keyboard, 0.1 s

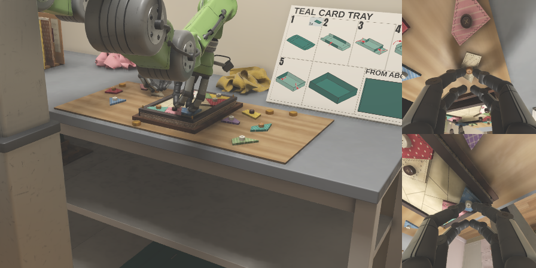R -42 410 1256, -32 95 -1, 29 9 -95, 10, tips 18 -13 146, 18 12 146, -18 7 145, -18 -7 145. L -128 442 1520, 15 94 -30, 89 0 46, 11, tips 18 13 147, 18 -13 148, -18 -11 147, -18 10 147. Base. Camera 476, 0 37 93, 100 0 0

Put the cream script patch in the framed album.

R> x10 L> x1 middle 0 2 0 ring 0 -2 0
